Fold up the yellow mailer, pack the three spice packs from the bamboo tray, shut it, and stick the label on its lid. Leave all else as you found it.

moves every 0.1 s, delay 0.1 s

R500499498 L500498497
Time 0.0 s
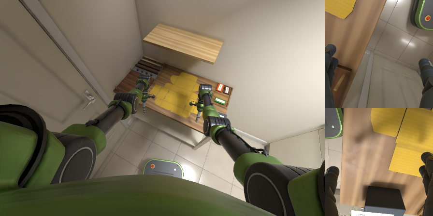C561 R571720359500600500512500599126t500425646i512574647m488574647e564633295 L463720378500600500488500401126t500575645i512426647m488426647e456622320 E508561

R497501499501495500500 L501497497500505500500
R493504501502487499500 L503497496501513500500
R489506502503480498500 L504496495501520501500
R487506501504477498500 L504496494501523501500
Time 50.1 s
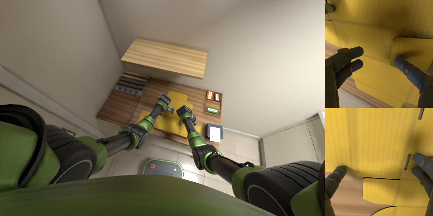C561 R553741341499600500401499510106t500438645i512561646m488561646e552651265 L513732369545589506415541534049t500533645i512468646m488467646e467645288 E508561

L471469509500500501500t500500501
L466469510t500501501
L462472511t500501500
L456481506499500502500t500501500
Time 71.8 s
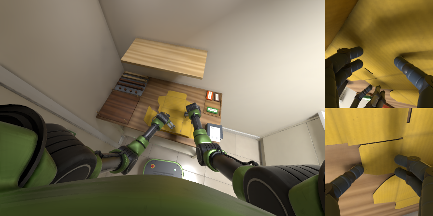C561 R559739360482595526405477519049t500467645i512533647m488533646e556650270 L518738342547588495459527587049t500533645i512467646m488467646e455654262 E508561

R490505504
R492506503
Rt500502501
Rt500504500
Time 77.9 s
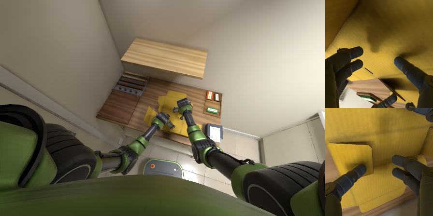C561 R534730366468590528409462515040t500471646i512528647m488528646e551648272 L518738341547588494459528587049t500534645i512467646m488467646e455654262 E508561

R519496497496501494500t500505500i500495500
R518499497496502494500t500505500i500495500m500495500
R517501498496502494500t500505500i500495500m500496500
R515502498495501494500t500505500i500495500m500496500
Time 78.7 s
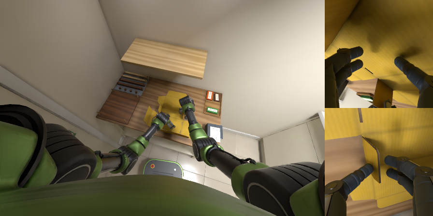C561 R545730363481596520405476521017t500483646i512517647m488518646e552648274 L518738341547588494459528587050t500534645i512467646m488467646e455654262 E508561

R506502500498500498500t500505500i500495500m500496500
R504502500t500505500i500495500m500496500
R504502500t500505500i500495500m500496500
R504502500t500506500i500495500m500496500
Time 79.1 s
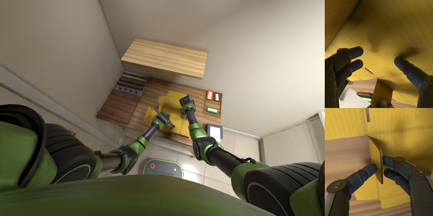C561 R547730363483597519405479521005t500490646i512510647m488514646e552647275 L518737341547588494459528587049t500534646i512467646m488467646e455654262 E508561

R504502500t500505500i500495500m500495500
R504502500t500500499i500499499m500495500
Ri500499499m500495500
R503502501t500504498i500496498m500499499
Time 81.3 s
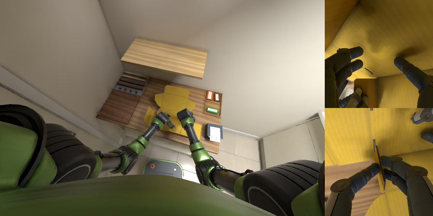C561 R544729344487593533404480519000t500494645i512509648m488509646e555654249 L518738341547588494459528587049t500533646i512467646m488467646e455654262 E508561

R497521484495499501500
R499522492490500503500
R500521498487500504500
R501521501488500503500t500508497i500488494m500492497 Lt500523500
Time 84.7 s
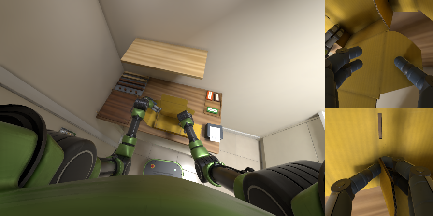C561 R543740339482597519405478522000t500496643i512511646m488511646e554654253 L489701363555581520447515584050t500534645i512466646m488466646e449655254 E508561

Lt500503500
hold
Lt500504500
L498500495t500504501
L493499485
L485498477497497500500
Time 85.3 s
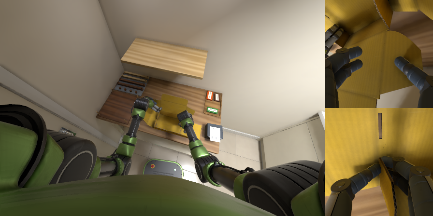C561 R543740339482597519405478522000t500496643i512511646m488511646e554654254 L489701363555581520447515584052t500535645i512466646m488466646e449655254 E508561

L478498473494493500500
L472499476490488500500
L466500482487485501500t500499499
L462502488485483502500t500498499
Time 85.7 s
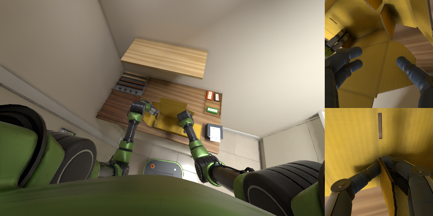C561 R543740339482597519405478522000t500496643i512511646m488511646e554654254 L483700355554582519442519579054t500537646i512466646m488466646e447655246 E508561

L460504492485483502500
L459506494485483502500t500499500
L459507495485483502500
L460509496484482502500
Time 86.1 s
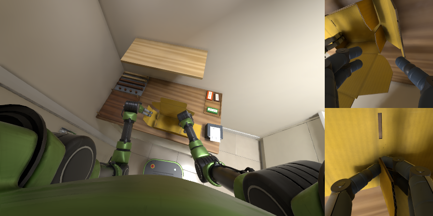C561 R543740339482597519405478522000t500496643i512511646m488511646e554654254 L469701350549586515427531562053t500536645i512466646m488466646e448655246 E508561

L463510497484482502500
L468515499486484502500
L473523502488487502500
L485531503491492502500
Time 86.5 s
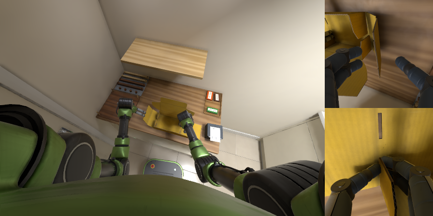C561 R543740339482597519405478522000t500496643i512511646m488511646e554654254 L455705348545589509416539537053t500536645i512466646m488466646e448655252 E508561

L498538501493496502500
L515534497495499501500
L530523492496500500500
L541510490497500498500
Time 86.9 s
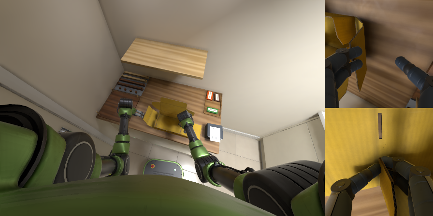C561 R543740339483597519405479522000t500496643i512511646m488511646e554654253 L453716348544590504413541529053t500536645i512466646m488466646e448655255 E508561

L546502488497500497500
L548499488497501495500
L547499489496501494500
L544501490496501494500
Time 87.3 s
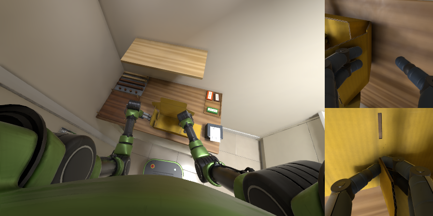C561 R543740339482597519405478522000t500496643i512511646m488511646e554654254 L470718344547588501415545528052t500536645i512466646m488466646e448655254 E508561

L541504490495501494500
L536507491496501495500
L529508492497500496500
L523509493497500497500i500495502
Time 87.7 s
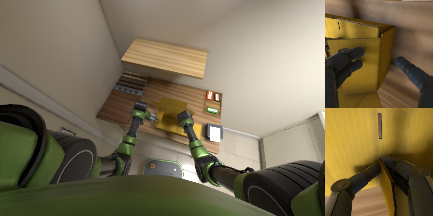C561 R544740339483597519405479522000t500496643i512511646m488511646e554654254 L482719341552585496418551527051t500536645i512469645m488466646e449655255 E508561

L519508494i500494502
L514507495i500494502
hold
hold
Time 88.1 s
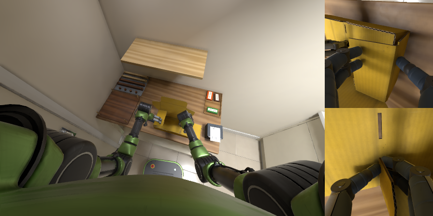C561 R543740339483597519405479522000t500496643i512511646m488511646e554654254 L489721339555584494420554525055t500537645i512464647m488466646e449655255 E508561

hold
Lt500497500i500503499m500502500
Lt500494500i500506499m500504500
L503503500
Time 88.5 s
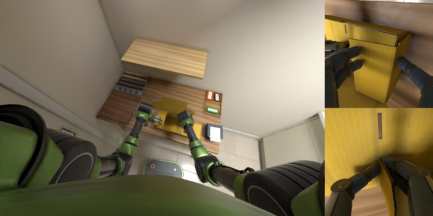C561 R544740339483597519405479522000t500497643i512511646m488511646e554654253 L489721339554584494420554525055t500537645i512464647m488467646e450655255 E508561

L503506500500500502500t500494499
L503510500501500505500
L502515500502500507500
L502518501502499508500
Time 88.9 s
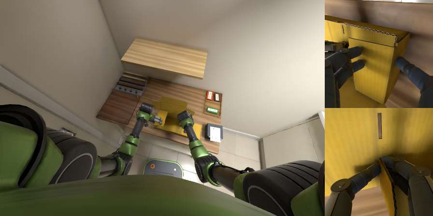C561 R544740339483597519405479522000t500497643i512511646m488511646e554654254 L489722339552586495418551526050t500534644i512465647m488470646e450655256 E508561

L501520501502499508500
L500520501502499507500
L499520502501500506500t500495500i500504499m500504499
L498520502501500506500
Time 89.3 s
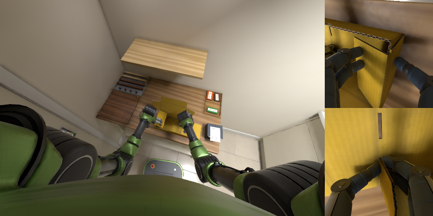C561 R543740339483597519405479522000t500497643i512511646m488511646e554654254 L489728339544590497414543526047t500533644i512468646m488470646e450655256 E508561

L498520502501500506500i500503500m500504500
L498519501501500505500t500497500i500503500m500504500
L497517502501499504500t500497500i500504500m500505500
L496514502501499503500t500496500i500504500m500506500
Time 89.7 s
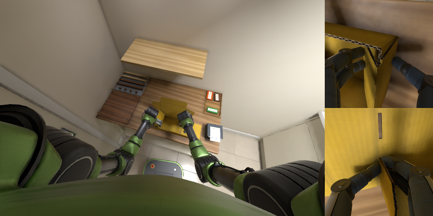C561 R543740339482597519405478522000t500497643i512511646m488511646e554654254 L488735339539592498411538526040t500529644i512471646m488472646e451655258 E508561

L496511502t500496500i500505500m500506500
L496509502501500502500t500495499i500506499m500506499
L496507502501500502500t500494499i500507499m500508499
L497506502501500503500i500508499m500509499
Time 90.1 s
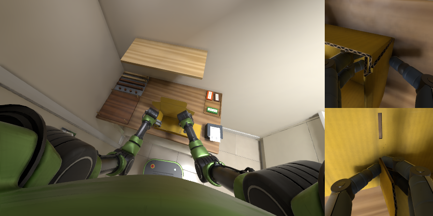C561 R543740339482597519405478522000t500497643i512511646m488511646e554654254 L487737339537593499410536526034t500524644i512473646m488473646e451655259 E508561

L497505502500500503500t500496499i500508499m500509498
L498504502500500503500t500494499i500510499m500510498
Lt500493499m500510498
Lt500493498i500509498m500510498
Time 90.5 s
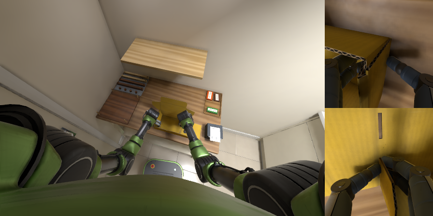C561 R543740339482597519405478522000t500497643i512511646m488511646e554654254 L486738340534594500409533526025t500520643i512478646m488478645e451655259 E508561

Lt500492498i500510498m500511498
Lt500491497i500510497m500512497
Lt500490497i500510497m500512497
Lt500489497i500511497m500512497
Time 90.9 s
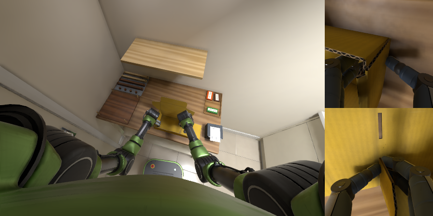C561 R543740339482597519405478522000t500497643i512511646m488511646e554654254 L486739340534594500409533526020t500518643i512481645m488481645e451655259 E508561

Lt500489496m500512496
Lt500488496i500511497m500513496
L501501501t500494498i500505498m500506498
L503499500t500501500i500499500m500499500
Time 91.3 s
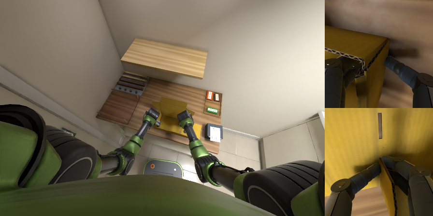C561 R543740339483597519405478522000t500497643i512511646m488511646e554654254 L486739339534594500409533526017t500517643i512483645m488483645e452655259 E508561

L506497499t500502500i500497500m500497500
L508496499t500503500i500496500m500496500
L508498499500500501500
L507502499501500503500
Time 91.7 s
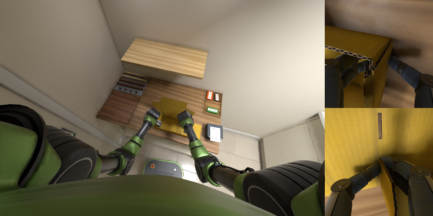C561 R544740339483597519405479522000t500497643i512511646m488511646e554654253 L488738339533594500409532526028t500524644i512479646m488479646e452655259 E508561

L506504500t500496499
Lt500494499
hold
L503503500500500500500t500492498
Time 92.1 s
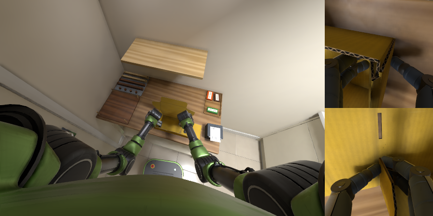C561 R544740339483597519405479522000t500497643i512511646m488511646e554654254 L488738339531595501408529526031t500526644i512478646m488478646e452655260 E508561

Lt500491498
Lt500491498
Lt500499501i500499501m500499501
Li500501500m500502500
Lt500494499i500505499m500506499
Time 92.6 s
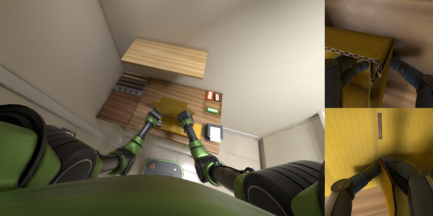C561 R544740339483597519405479522000t500497643i512511646m488511646e554654254 L488738339530595501408529526032t500526644i512477646m488477646e453655260 E508561

L502503501t500483494i500513496m500513496
L501503501t500472488i500520493m500519493
L500503501499500498500t500471488
L500501502t500472488i500515494m500515494
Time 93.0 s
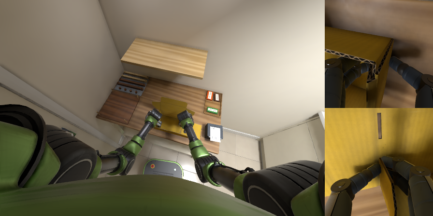C561 R544740339483597519405479522000t500497643i512511646m488511646e554654253 L488739339530595501408529526018t500521642i512486644m488486644e453655260 E508561

L501500502499500497500t500475490i500513495m500513495
L501499502499500497500t500478491m500513495
L501499502t500479491i500512495m500513495
L501500503i500510497m500511496
